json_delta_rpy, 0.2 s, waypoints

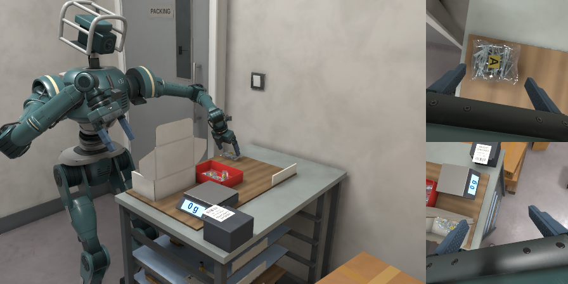R 511 -198 293, 45 23 -86, 47 -88 1, 110. L 371 483 54, 2 44 -90, 100 -4 0, 108. Base. Camera 1453 -785 664, -65 69 -32, 73 69 2

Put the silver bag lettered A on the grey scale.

{"right": {"position": {"x": 0.0, "y": 0.1, "z": 0.0}}, "left": {"position": {"x": -0.9, "y": 4.2, "z": -3.9}, "rotation": {"roll": 0.0, "pitch": 0.0, "yaw": -0.1}}, "base": {"forward": 0.1, "left": 0.2, "turn_left": 0.0}}
